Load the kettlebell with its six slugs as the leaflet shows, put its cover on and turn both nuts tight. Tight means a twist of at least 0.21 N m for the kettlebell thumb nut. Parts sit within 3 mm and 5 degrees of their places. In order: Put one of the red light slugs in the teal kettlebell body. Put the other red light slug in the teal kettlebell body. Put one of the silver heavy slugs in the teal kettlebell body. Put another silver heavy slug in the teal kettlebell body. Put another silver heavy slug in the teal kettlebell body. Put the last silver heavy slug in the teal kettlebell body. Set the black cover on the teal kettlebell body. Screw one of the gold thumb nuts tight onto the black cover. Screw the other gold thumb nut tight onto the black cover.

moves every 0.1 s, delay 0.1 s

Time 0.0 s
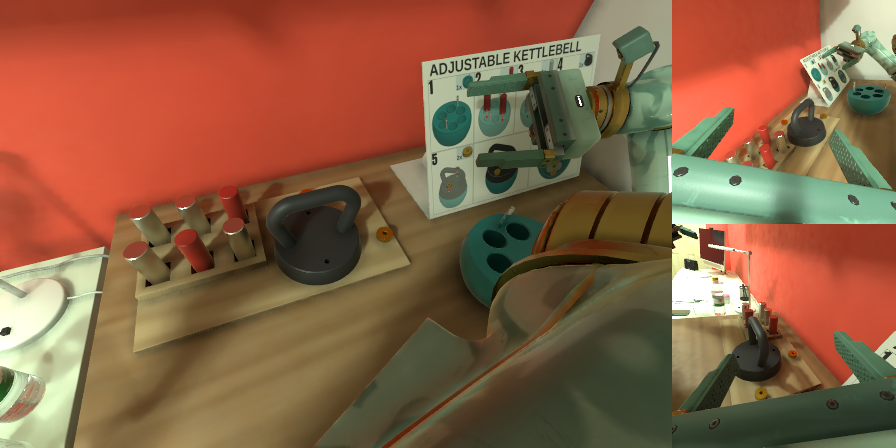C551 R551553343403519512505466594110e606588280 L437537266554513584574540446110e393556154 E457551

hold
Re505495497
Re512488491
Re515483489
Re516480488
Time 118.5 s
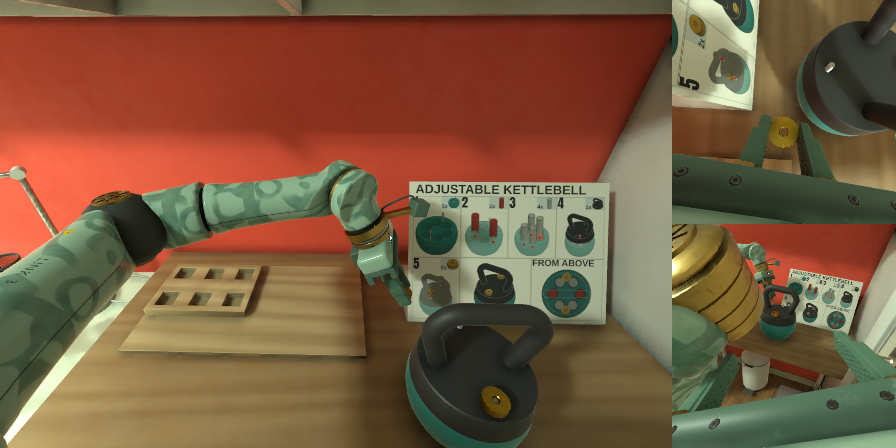C531 R583553200477520595589465529110e537586142 L535588341548587488475500403031e439544326 E522531

L511492493500519500500
L511492493500519499500
L511492492500519500500
L511493492500518500500
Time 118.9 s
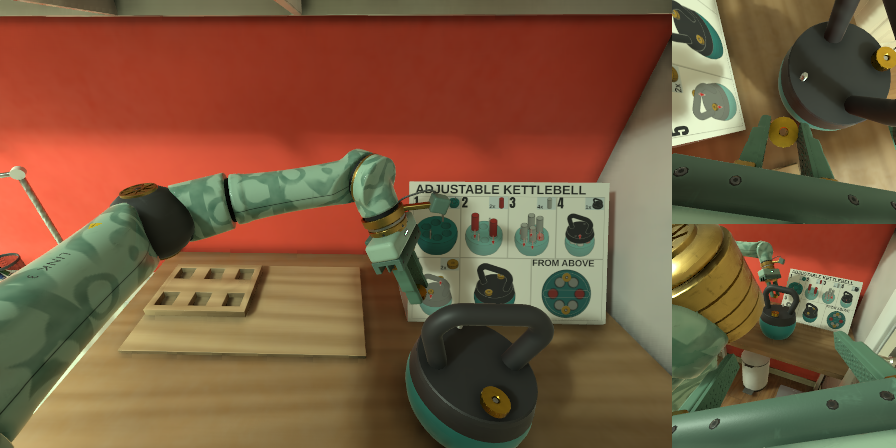C531 R583553200477520595589465529110e537586141 L540584337542587473445500416031e448542326 E522531

L514494491500518500500
L516496489500516500500
L517501487501511500500
L515504488501505500500
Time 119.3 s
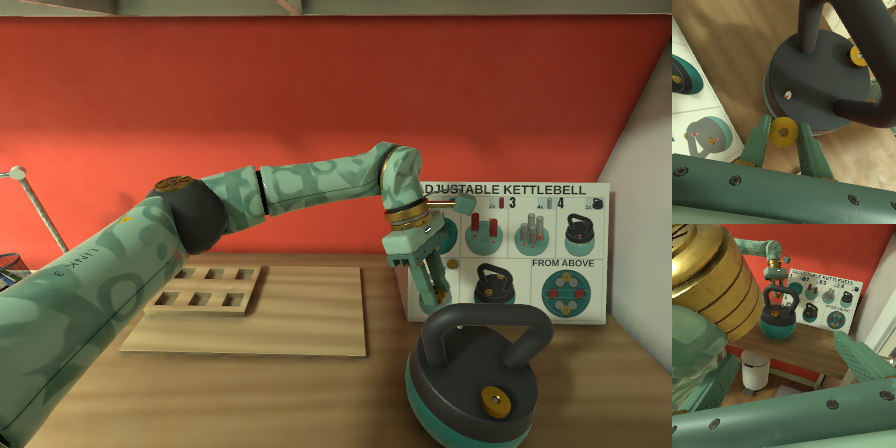C531 R583553200477520595589465529110e537586141 L546583333536587465430500428031e459540325 E522531

L508503493
hold
hold
hold
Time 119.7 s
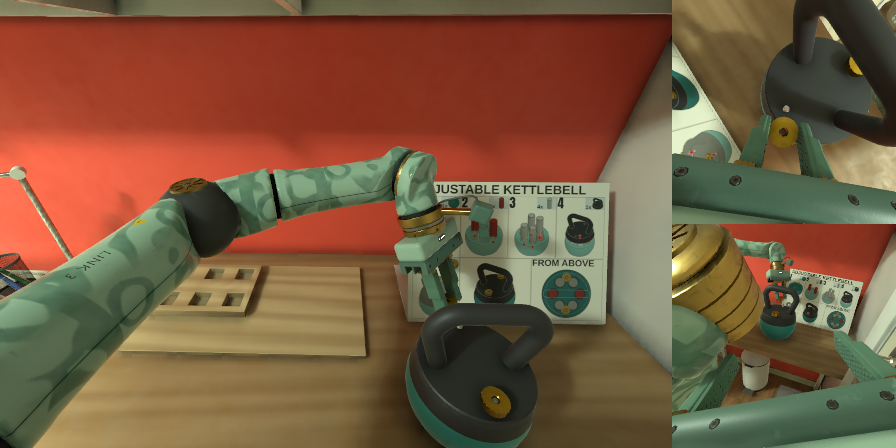C531 R583553200477520595589465529110e537586142 L548584332535587465430500429031e461540325 E522531

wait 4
L500500500500501500500
hold
hold
hold
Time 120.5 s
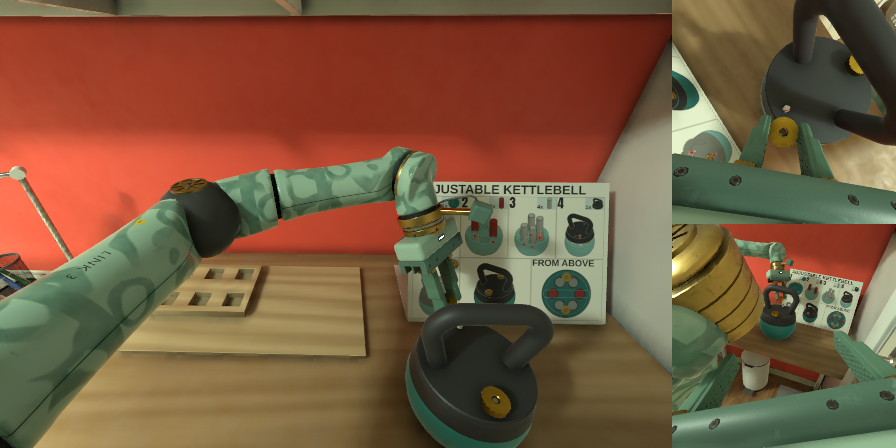C531 R583553200477520595589465529110e537586141 L548585332535587465429500430031e462540325 E522531

L505499493
L511500487
L512501486
L509503489
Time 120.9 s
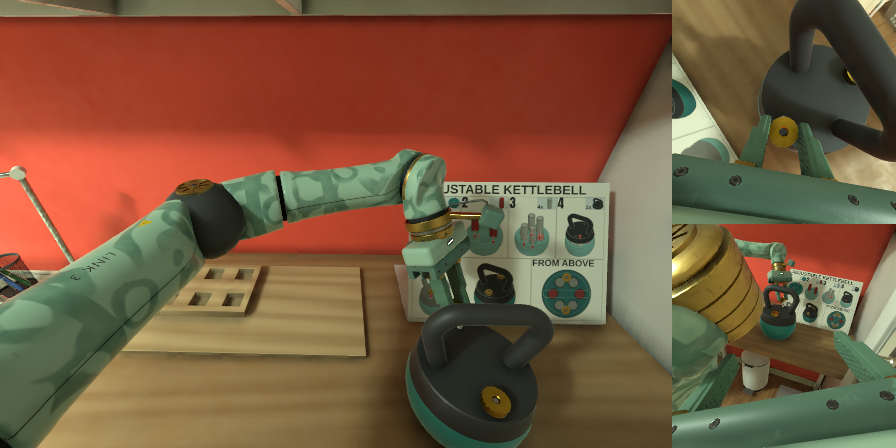C531 R583553200477520595589465529110e537586142 L552585328535587465429500430031e464540324 E522531

L505504494
L502504498
L500504500
L499504500
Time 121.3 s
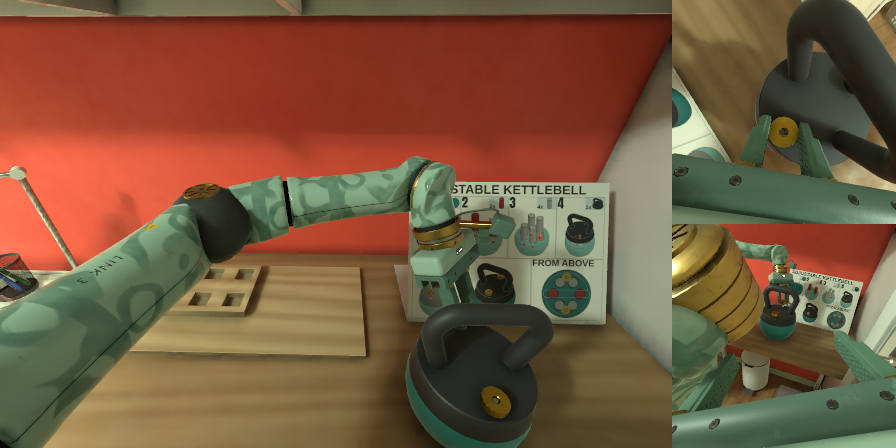C531 R583553200477520595589465529110e537586142 L553587326535587465429500430031e465542324 E522531

L499505500
L500505500500501500500
L499503499500506500500
L499501499500513500500
